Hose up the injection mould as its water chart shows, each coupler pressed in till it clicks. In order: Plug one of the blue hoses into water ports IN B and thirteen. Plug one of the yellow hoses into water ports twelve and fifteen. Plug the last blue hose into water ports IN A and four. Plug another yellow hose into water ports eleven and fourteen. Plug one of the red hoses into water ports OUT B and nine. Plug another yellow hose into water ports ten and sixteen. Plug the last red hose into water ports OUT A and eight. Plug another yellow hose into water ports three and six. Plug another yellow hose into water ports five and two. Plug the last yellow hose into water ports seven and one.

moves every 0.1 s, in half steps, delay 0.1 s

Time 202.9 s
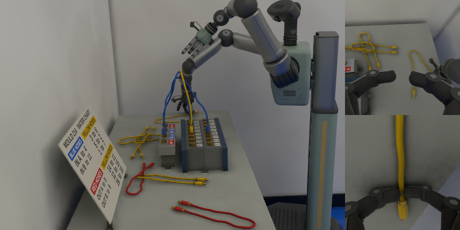C517 R511682831504599515458488590002t500488626i523594636m500508630r477596635e569575841 L513582769431570518521496598017t500518629i523400631m500484630r477400631e570524683

hold
R504502500500500500500t500504499i500497502m500489494
R504482502496500500500t500510496i500504498m500481488
R504460502488500498500t500515491m500474479r500498501 L502502500500500498500
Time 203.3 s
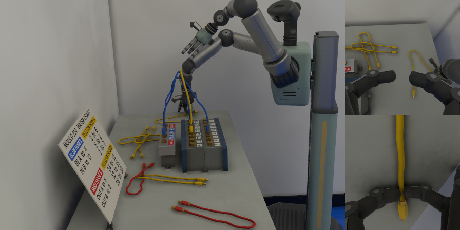C517 R511682831504599515458488590002t500488627i523586642m500508630r477590639e570575841 L513582769431570518521496598017t500518629i523400631m500484630r477400631e570524683

R502456504472502497500t500516490i500503498m500474478 L506514506498500490500
R504470504456504496500i500498501m500473478r500497502 L510530512493500480500e495500528
R502482508450504496500r500496502 L511548522489500470500e496500542
R500488508452504496500t500516490 L511558526487500463500e482510553
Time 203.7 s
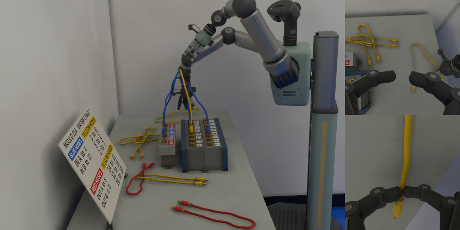C517 R511675831507599491459511591000t500489627i523589640m500507630r477587641e574573850 L514587771439578515520497598017t500518629i523400631m500484630r477400631e569524686

R500490504460502496500i500497502 L511568526486500457500e464522559
R502494502470502497500t500515490i500496502m500474479r500496502 L511572522486500457500
R502494500484502499500t500516489r500496502 L511580518488498460500
Rt500513492m500477483r500495502 L511588518489498464500
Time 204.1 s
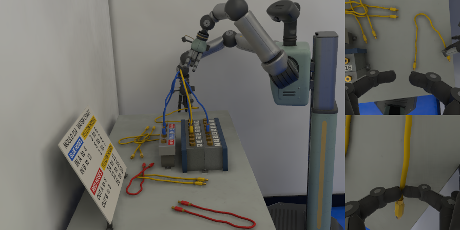C517 R511673832509593465462536585000t500490628i523586642m500507631r477582643e578578857 L516602776466594506519501598017t500518629i523400631m500484630r477400631e563527698

Rt500510495i500494503m500482488r500495502 L509596514489500468500
R502498496t500509495m500483489r500496502 L506600510491500472500
Rt500508496m500485490 L506606508493500476500
Rt500510494m500482487r500499500 L506608506495500478500
